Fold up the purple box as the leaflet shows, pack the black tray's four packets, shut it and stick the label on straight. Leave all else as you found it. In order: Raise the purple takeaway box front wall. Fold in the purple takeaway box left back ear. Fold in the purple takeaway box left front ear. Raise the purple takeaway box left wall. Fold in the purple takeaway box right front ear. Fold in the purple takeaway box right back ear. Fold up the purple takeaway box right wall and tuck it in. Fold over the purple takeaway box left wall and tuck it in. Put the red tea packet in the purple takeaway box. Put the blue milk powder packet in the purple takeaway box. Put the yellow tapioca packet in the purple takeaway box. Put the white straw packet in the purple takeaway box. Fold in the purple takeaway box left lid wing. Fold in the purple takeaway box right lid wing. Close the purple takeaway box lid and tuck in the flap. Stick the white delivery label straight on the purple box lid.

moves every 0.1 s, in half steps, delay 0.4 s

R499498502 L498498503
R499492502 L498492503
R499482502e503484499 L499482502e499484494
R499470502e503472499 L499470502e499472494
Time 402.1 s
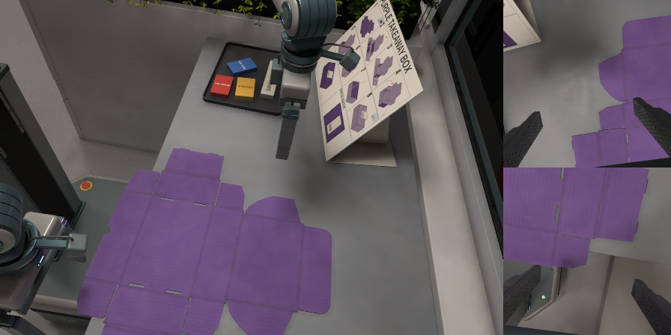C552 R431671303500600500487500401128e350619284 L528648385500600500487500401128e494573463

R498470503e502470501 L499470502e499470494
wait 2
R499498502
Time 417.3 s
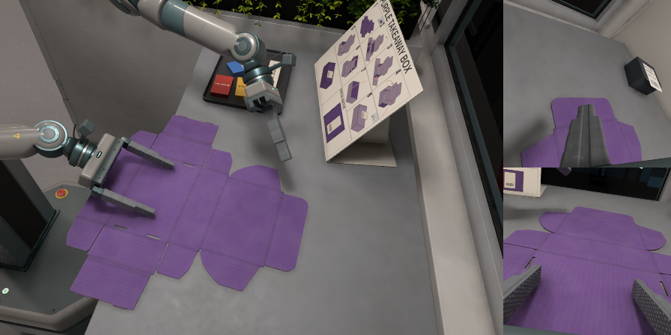C552 R461693376590540482481500402128e325641358 L528660383532553422467429438000e434622480

L390436519502510518500
L384448517500510517500
L381460517500510517500
L377472519502510518500
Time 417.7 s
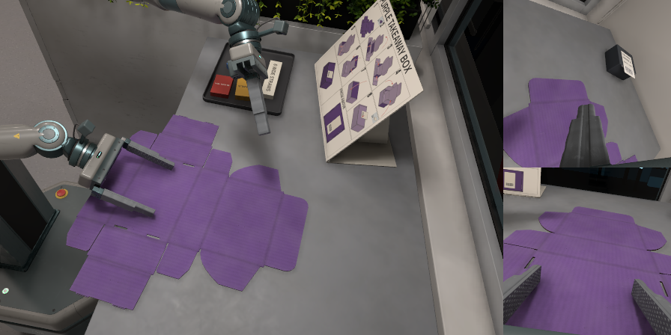C552 R461693376590540482481500402128e325641358 L513646385521557421472426439000e432620492

L376482521503510517500
L374494520503510517500
L374506520503510517500
L375518518503510517500
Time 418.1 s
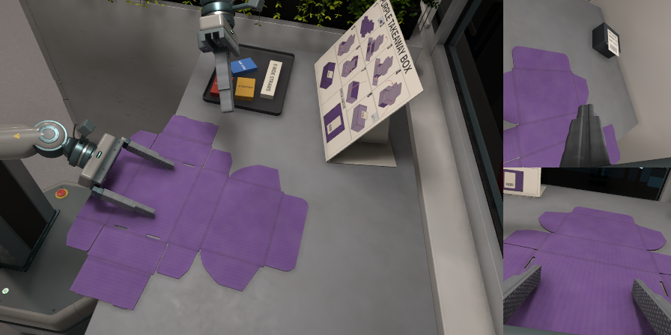C552 R461693376590540482481500402128e325641358 L490637390510560421477424439000e426620502

L377530519503510517500
L383542518503508517500
L388552517503508517500
L391562517503508517500
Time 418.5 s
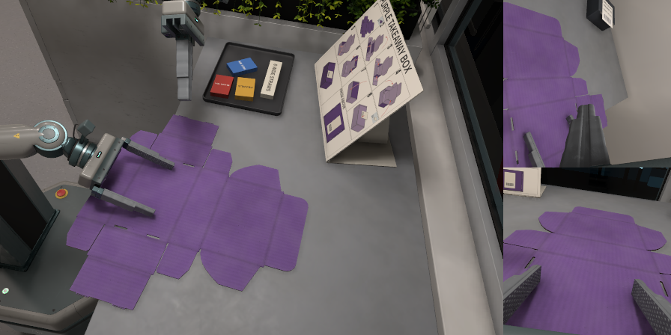C552 R461693376590540482481500402128e325641358 L470637394502562422481423439000e417621510

L394568516505510518500
L413562513505508513500
L449536506
L480514501
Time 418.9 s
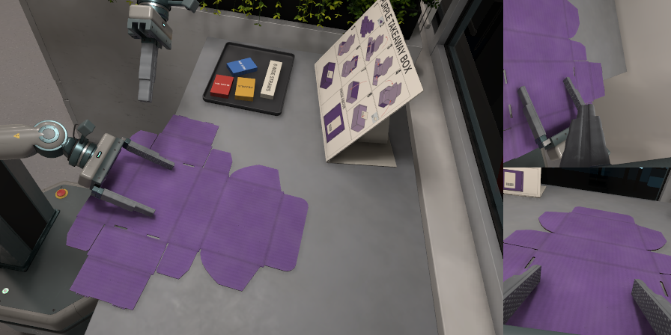C552 R461693376590540482481500402128e325641358 L446647398490564423486423438000e406622517

hold
hold
hold
hold
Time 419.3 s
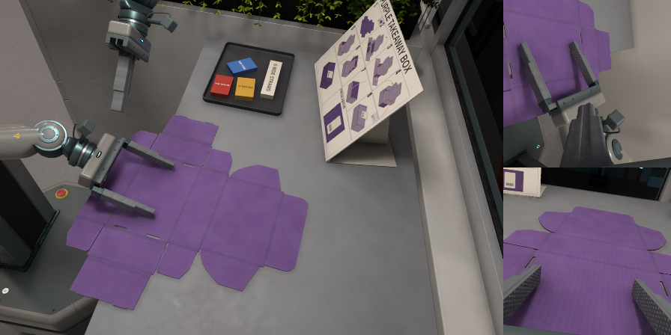C552 R461693376590540482481500402128e325641358 L435655400484564425488423437000e399623520

L501500496
L502500494
L502500494
hold
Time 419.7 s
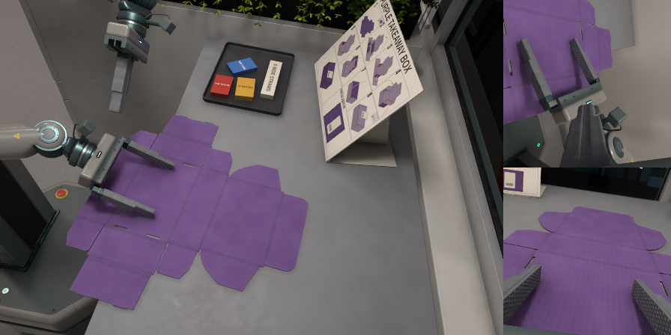C552 R461693376590540482481500402128e325641358 L435655400484564425488424437000e399623520

hold
L505496496
L537478489498500496500
L572456480497500491500
L599440473495500487500
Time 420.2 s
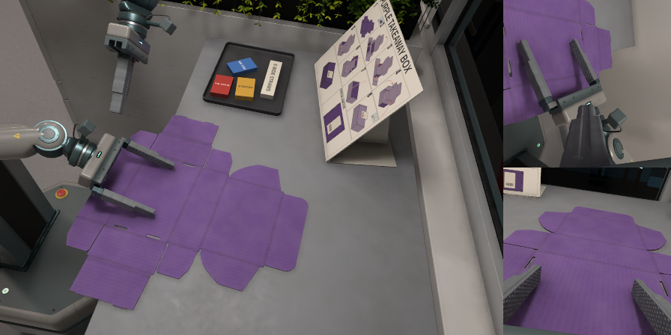C552 R461693376590540482481500402128e325641358 L435655400484564425488424437000e400623519

L605436471496502485500
L607438472496500485500e573490458
L609442473494500484500
L612454475494498484500
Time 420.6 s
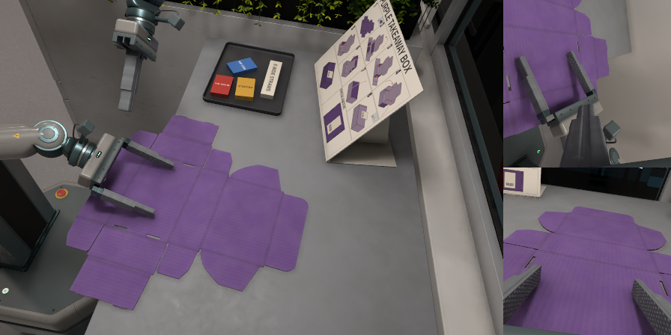C552 R461693376590540482481500402128e325641358 L446649397487564424485423438000e408623516

L616466476496496485500
L621480477496494485500
L621490479496492485500
L622504489496492485500
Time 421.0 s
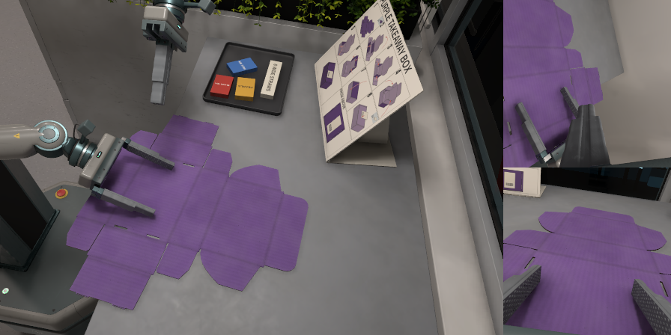C552 R461693376590540482481500402128e325641358 L466638392492562422477423441000e421620508

L621514501496490485500
L619524514496492485500
L615532526497492486500
L606540544499492487500
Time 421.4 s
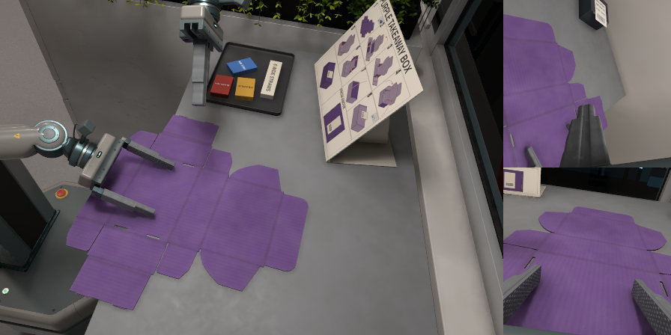C552 R461693376590540482481500402128e325641358 L489636389500560420472423442000e430618500

R488510496500500507460 L594542558499492487500
R462484503495498514460 L564534562
R432452511487496523460 L535522558
R413428517476486525476 L514512554
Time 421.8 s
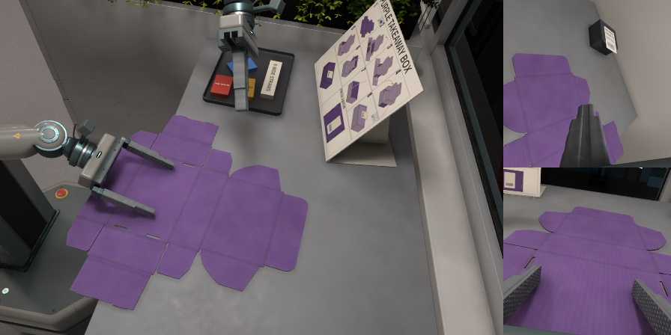C552 R461693376590540482481500402128e325641358 L510642393508558419469424443000e436616496

R408430517464476521500 L507510553
R414458511451462515500e451486427 L506514551502500501500
R425484509441450508500 L506520548
R433500505437440503500 L503526541504502505500
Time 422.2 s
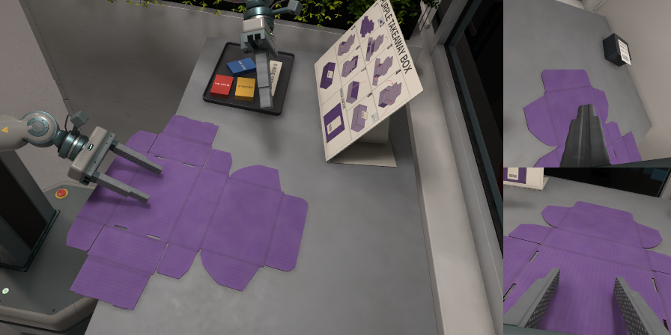C552 R449684378585550482487488402064e316638358 L520647405512557419467425443000e436615498

R435504506436438502500 L498534538507502507500
R435504506434438500500 L492538533508504510500
R435504509434438500500 L486540527509506511500
R435504509434438503500e511484389 L484542520510506514500
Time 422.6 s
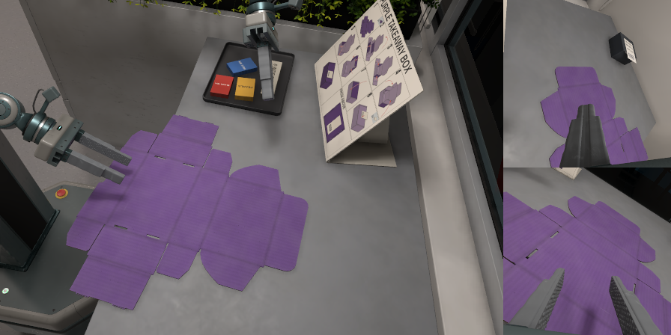C552 R438681380586550490514458410064e308636342 L521650413511558419468425442000e435613501

R437508507437440503500e522484394 L484544513511506515500
R454528503446448501500e529490416 L482546509511506515500
R477552498457458502500 L483544507513508514500
R514568490474474502500 L480542508513508514500
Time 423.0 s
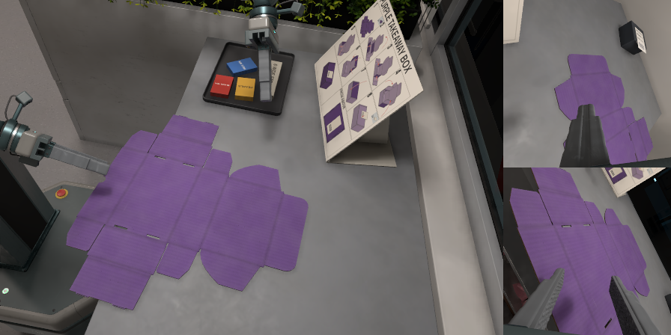C552 R426682382586550503544428447064e307633322 L519658418505562422471426439000e437612501

R546572486 L480542508513506514500
R570568480 L480542508511506515500
R577556480501500503489 L482540509510506514500
R556528483505502518500e584512470 L488526506
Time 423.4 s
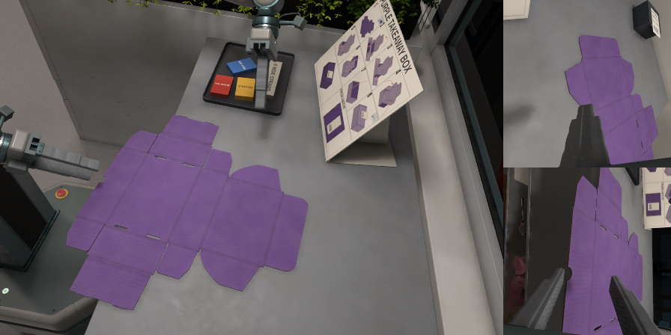C552 R421690382584554512555418483064e313632310 L516666420495568427475428435000e440611498

R526502491509502536478e592502447
R505486496514500551500e598496436
R500482500515498556474e602494444
R500484500517498560500e611492453
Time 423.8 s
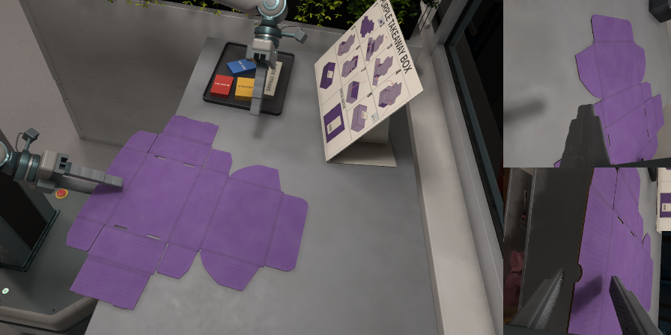C552 R434700378582556512557420484064e325636310 L513674421487571431479430432000e443610494

R500490500517498563490e617490462
R504490498517500563500e618488470
R506492499516500562490
R507492497516500562500
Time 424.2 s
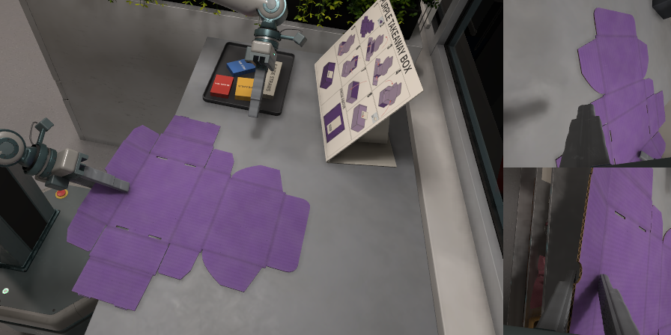C552 R435697378561577518579443477031e342635299 L513674421487571431479430432000e443610494

R507492497516498562493
R508492498514498546493
R506494499509500526500
R503496499503500509495
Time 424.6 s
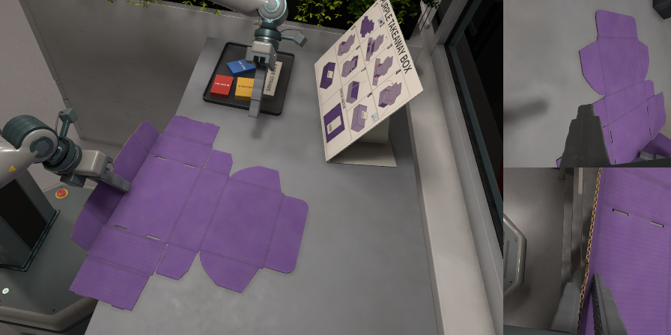C552 R437695377529592527594478473014e362633295 L514674421487571431479430432000e443610494

R501498498501500503500
R502500497499496502500
R503500492500490500500
R505500489500484500500
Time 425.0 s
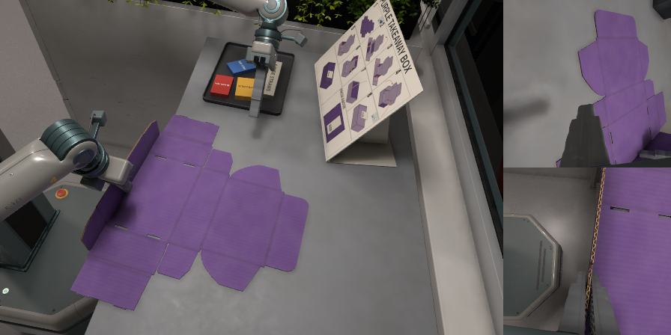C552 R438694377510594533596499473002e372631294 L514674421487571431479430432000e443610494

R505500486501482503500
R502498490501486503500
hold
R498500499
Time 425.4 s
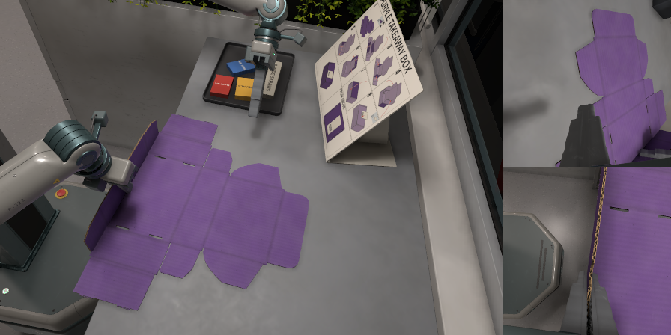C552 R439694376508594533598499478002e374630293 L513674422487571431479430432000e443610494

R497500501500500500500
hold
hold
hold
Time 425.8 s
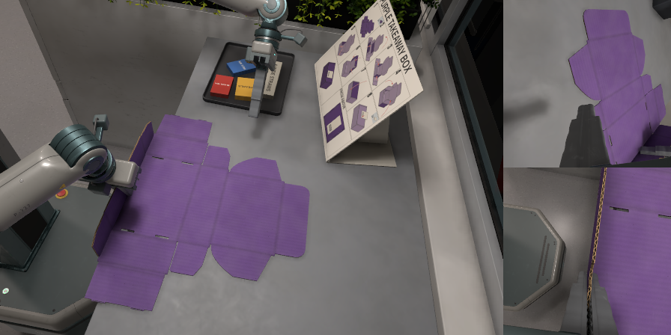C552 R440694374506594534599500484002e376628291 L513674421487571431479430432000e443610494

hold
R498500499
L496498499
hold
R498500499
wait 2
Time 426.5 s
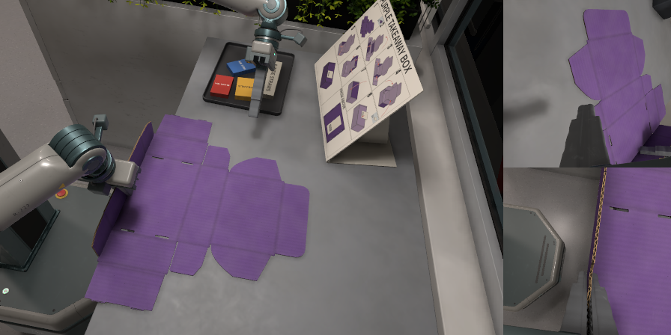C552 R440694374506594534599499484002e376629292 L513674421487571431479430432000e443610494

R498502499499500494500 L524508483495490482500
R497506501498500489500 L553518466488480465500
R496508499497500483500 L569526453483472454500
R494508501498500482500 L576524450481468450500
R496510499497500483500 L576526450482468449500
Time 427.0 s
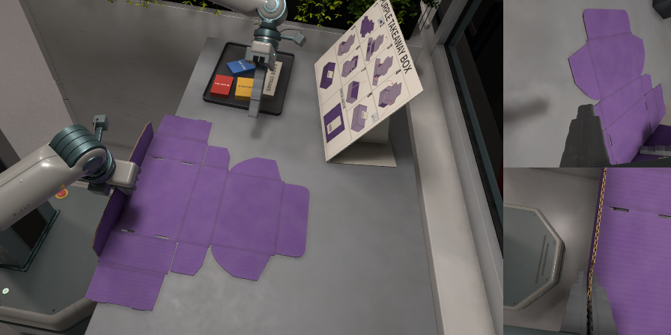C552 R440694374508594533599497484002e375629291 L516675420493571430477430432000e442611495

R496512499497500483500 L577528449484468450500
R496514499497500483500 L576536443486472456500
R496514499499500484500 L571544432488476465500
R496510499498500492500 L557550425493484478500
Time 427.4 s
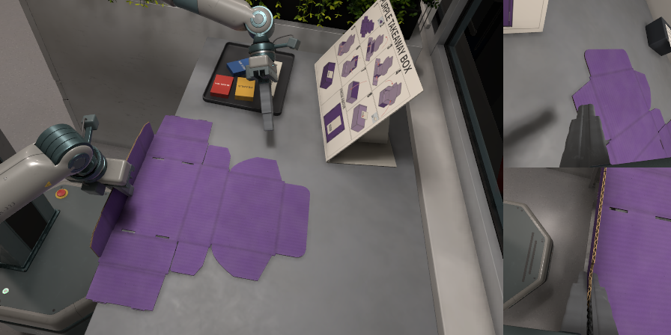C552 R440695374518593532598486484002e370629291 L527679412522561424469430435000e434620490

R496508499499500497500 L538550424
L519532445
L505516472
hold
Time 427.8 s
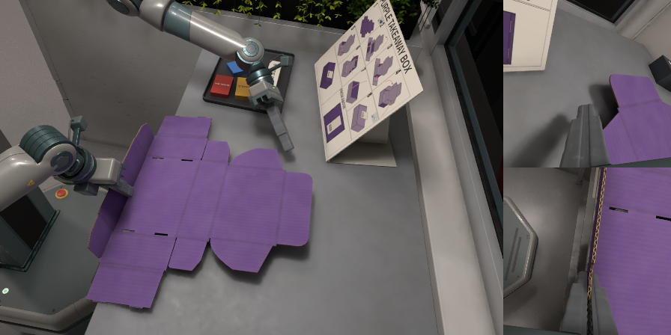C552 R440696374528591530596475484002e364630291 L540687401545547424463432436000e433624472

hold
hold
hold
L500480483502504508500
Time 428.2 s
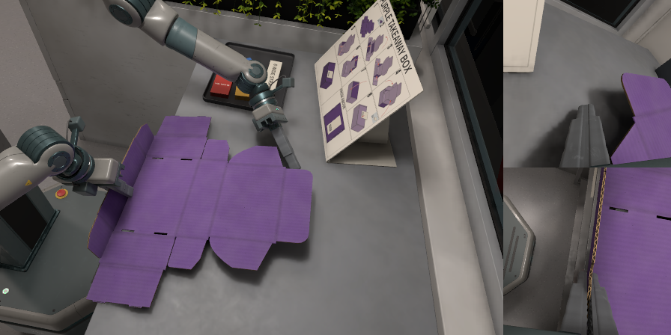C552 R440696374529591530596475485002e364630291 L543692394547547425463433436000e437622462

L498464467506508516500
L497466454506508516500
L491486453504504512500
L488502450
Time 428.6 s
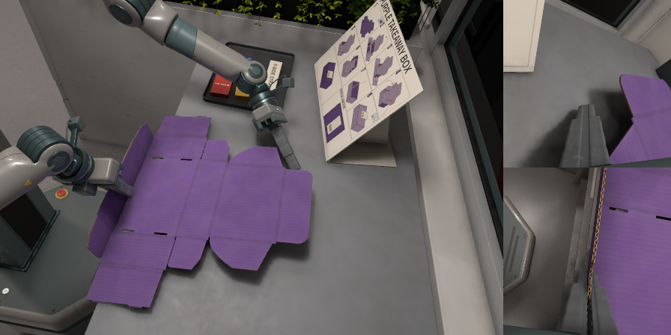C552 R440696374529591530595475485002e364630291 L543691393546548425464433436000e437621462

R497506501501500506500 L489508453
R497502501501500516500 L493496468498500499500
R498496499504500529500 L497480486498500496500
R500492500504498537500 L499468497497498493500
